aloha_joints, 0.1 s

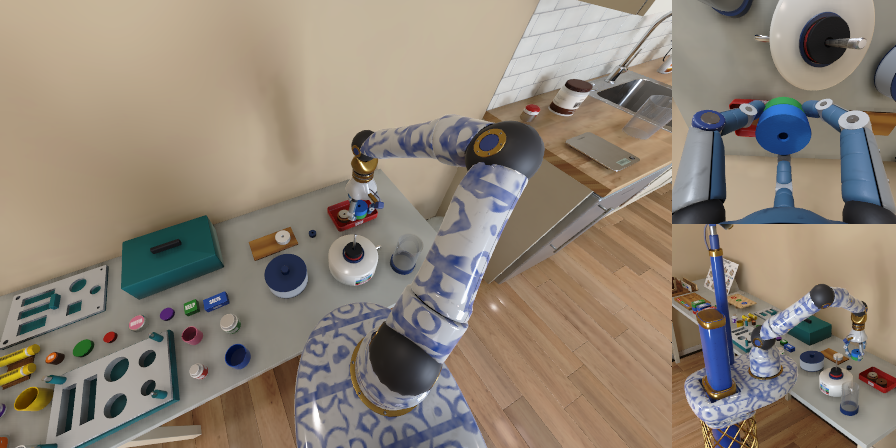R joints 55 46 59 104 -47 57 -48, 512 -98 190, 1 0 -100, 30 95 1, 49, tips 0 -32 146, 27 16 146, -29 17 146. Torso joints 573. Base. Head -17 53. Camera 11 129 830, 58 -17 -80, -29 -96 0
[0.951, 0.811, 1.029, 1.817, -0.828, 0.997, -0.841, 0.35, 0.000, -0.032, 0.146, 0.027, 0.016, 0.146, -0.029, 0.017, 0.146, 0.573, 0.000, 0.000, 0.000, -0.292, 0.920]

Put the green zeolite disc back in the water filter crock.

[1.047, 0.696, 1.117, 1.977, -0.764, 0.966, -0.813, 0.24, 0.000, -0.021, 0.143, 0.014, 0.008, 0.141, -0.015, 0.008, 0.141, 0.573, 0.000, 0.000, 0.000, -0.291, 0.920]
